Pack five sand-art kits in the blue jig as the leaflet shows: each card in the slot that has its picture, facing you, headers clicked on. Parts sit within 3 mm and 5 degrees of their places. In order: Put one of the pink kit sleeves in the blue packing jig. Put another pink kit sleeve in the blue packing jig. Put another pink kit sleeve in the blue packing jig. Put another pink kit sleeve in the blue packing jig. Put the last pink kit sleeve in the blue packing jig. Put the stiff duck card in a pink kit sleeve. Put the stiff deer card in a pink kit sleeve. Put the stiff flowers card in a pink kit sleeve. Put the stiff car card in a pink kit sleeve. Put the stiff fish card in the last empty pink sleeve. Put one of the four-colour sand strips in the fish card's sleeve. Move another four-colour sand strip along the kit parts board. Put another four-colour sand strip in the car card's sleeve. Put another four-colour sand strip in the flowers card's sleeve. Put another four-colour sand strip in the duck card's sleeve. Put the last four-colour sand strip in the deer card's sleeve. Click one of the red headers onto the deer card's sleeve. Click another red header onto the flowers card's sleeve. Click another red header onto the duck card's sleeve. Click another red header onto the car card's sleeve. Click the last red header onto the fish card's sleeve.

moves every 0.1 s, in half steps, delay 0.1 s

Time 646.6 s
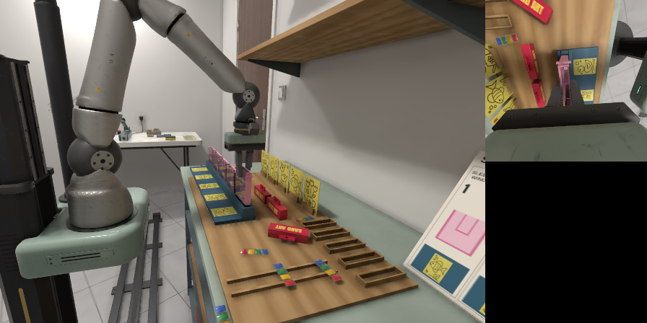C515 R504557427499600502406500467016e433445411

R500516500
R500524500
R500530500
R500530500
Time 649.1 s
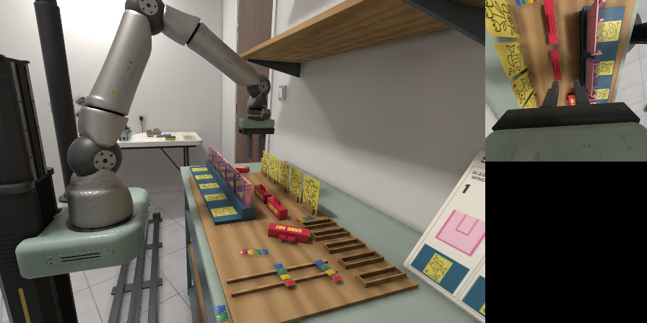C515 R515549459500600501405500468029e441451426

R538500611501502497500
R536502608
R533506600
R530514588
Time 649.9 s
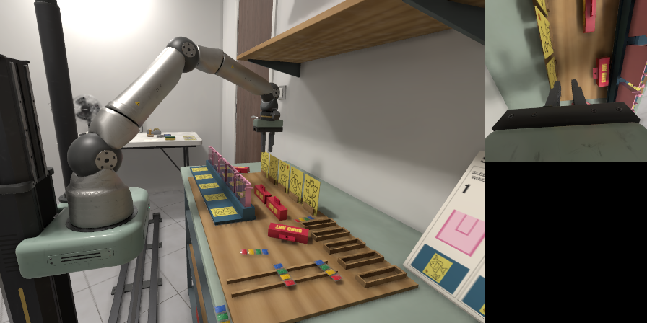C515 R528555498500600500405500470021e456471451

hold
hold
hold
R520502506
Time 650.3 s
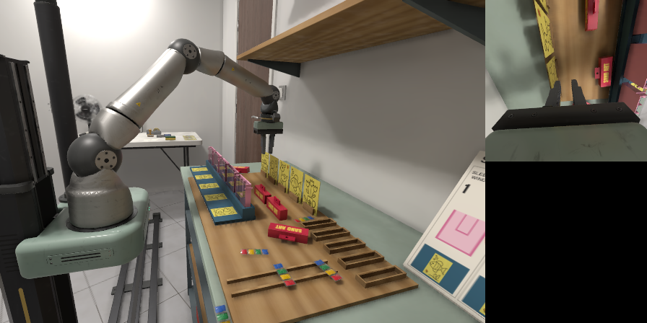C515 R528555499500600500405500470021e456471451

R538504511
R539514513
R528522510
R515530505
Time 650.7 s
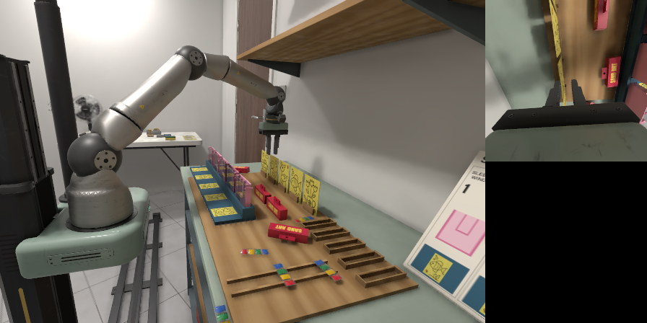C515 R535557501500600500405500470021e461476452

R504532502
R498520501
hold
R500500500
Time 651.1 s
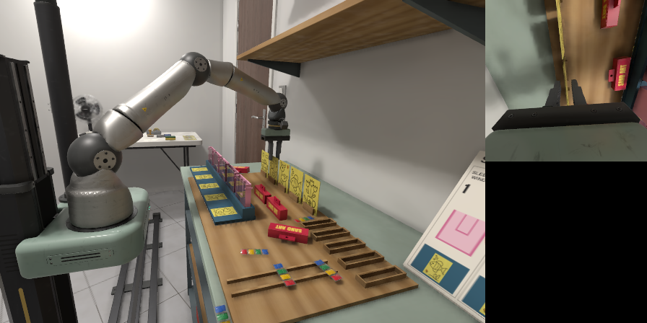C515 R537562501500600500405500470021e463479454

R500500500500500500479
hold
hold
hold
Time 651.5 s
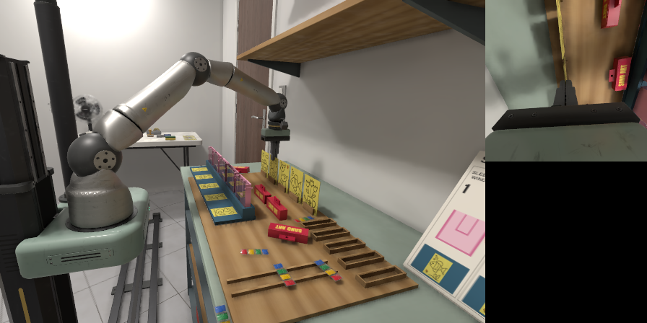C515 R537563501500600500405500470000e463479454

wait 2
R500476500
R500452500
R494432499
R488428496
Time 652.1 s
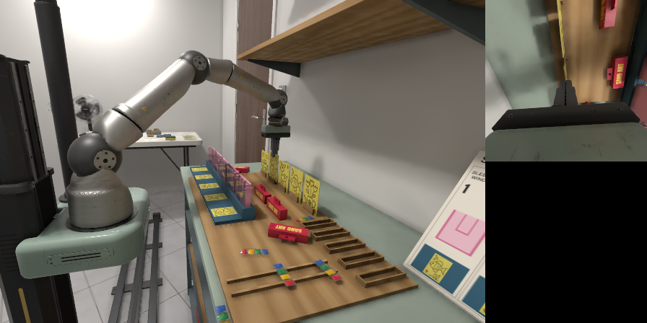C515 R537557501500600500405500470000e463478453

R472440487
R460458476
R458468449501498497500
R459474422501498494500
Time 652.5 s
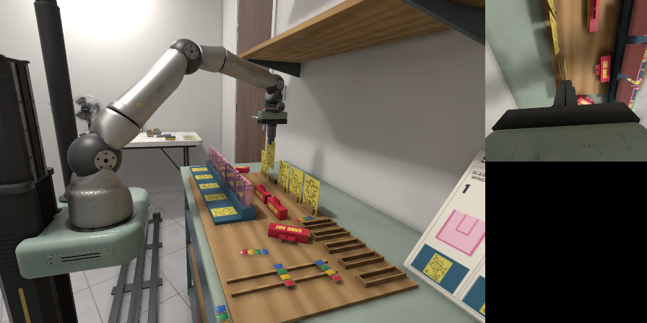C515 R530544497501600500405501469000e454466446

R459476400501500494500
R463476388501500494500
R467476383501500494500
R470478384501498494500
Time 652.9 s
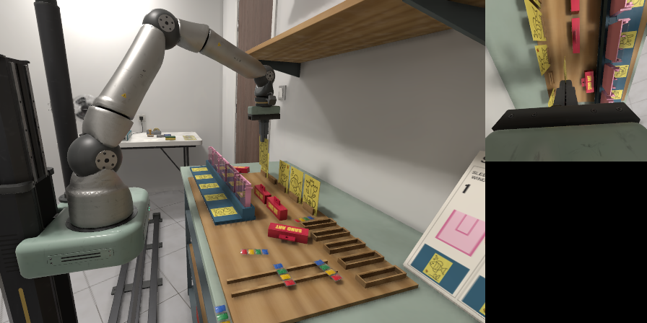C515 R522539477505600502405505469000e444455433

R470478384
R469476382501500497500
R466474384500500500500
R462474389498500504500
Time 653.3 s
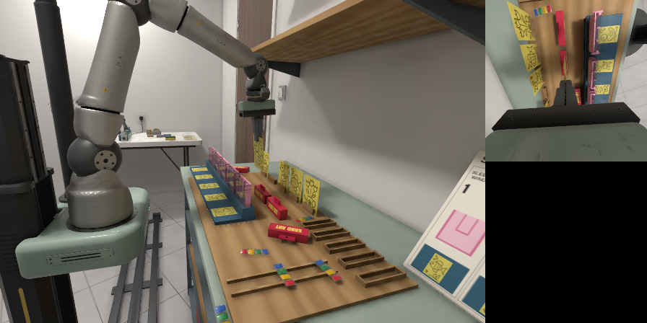C515 R515534451509600503406510468000e432446415

R461480406495500510500
R463488428494498513500
R476506456495498510500
R489520479497500507500
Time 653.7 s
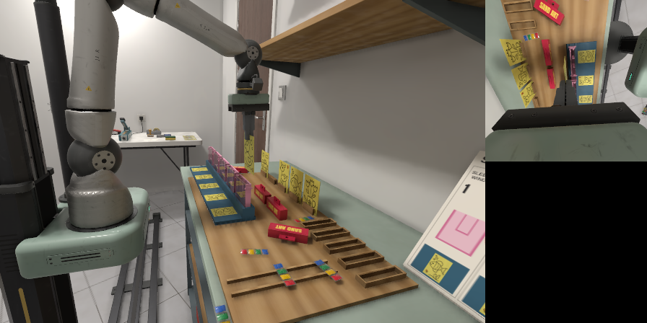C515 R506530431503600502406503467000e423443402

R497518495
hold
R500500500
hold
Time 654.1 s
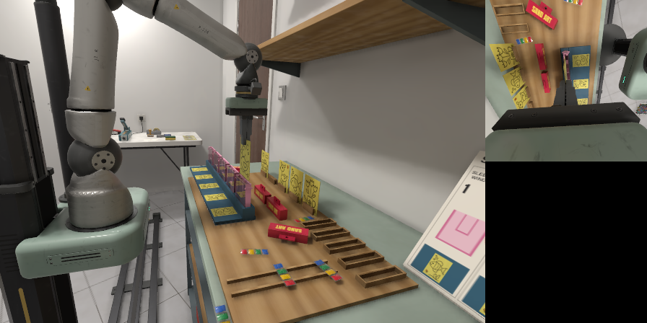C515 R505533428500600500406500467000e424443403

hold
R500502500
R502506499500502500500
R502512499
R500518500
R500522500
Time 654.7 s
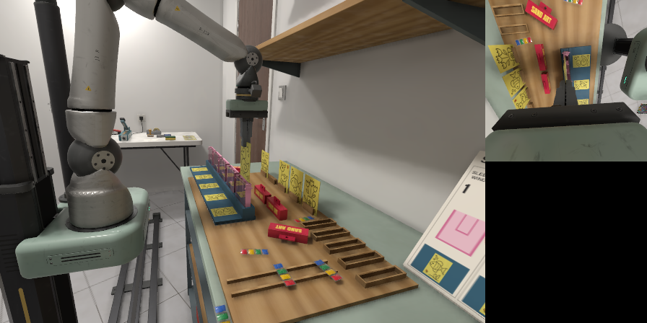C515 R505535428500600500405500468000e424443403

R500528500
R500538500
R501546502
R500552500
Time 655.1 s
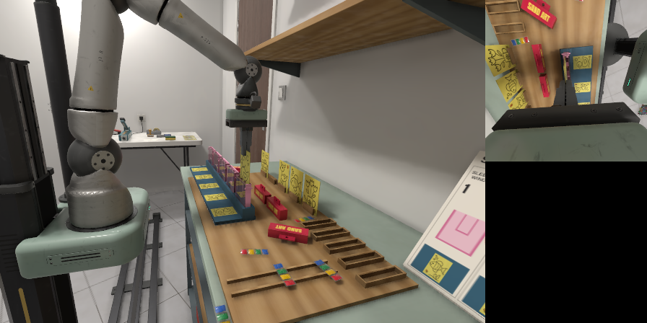C515 R505542428500600500405500468000e426443405

R500552500
R500550500
R500546500
R500538500
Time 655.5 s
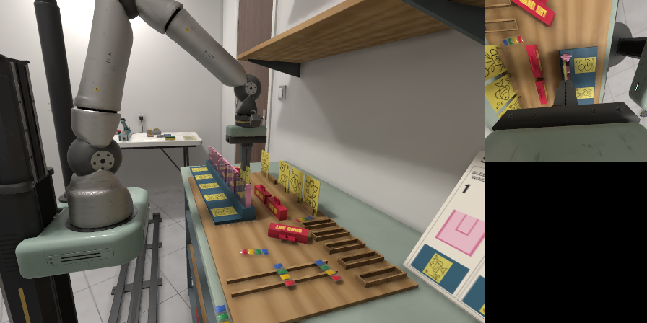C515 R505553428500600500405500468000e431445410

R500528500e512504518
R499516498
R498504501
hold
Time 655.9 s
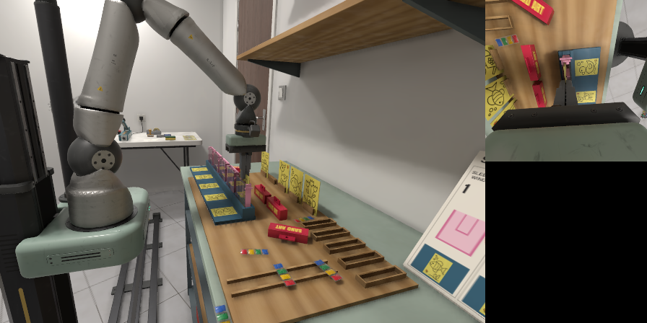C515 R505559428500600500405500468000e434446413

hold
R500500500500500500513
hold
hold
hold
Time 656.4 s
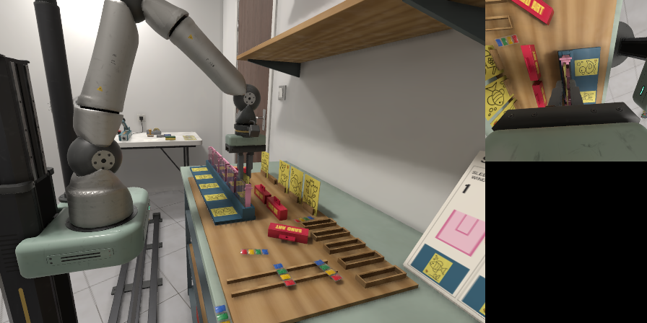C515 R505559428500600500405500468014e434446413

R500496500
R500476500
R502456503
R511448517
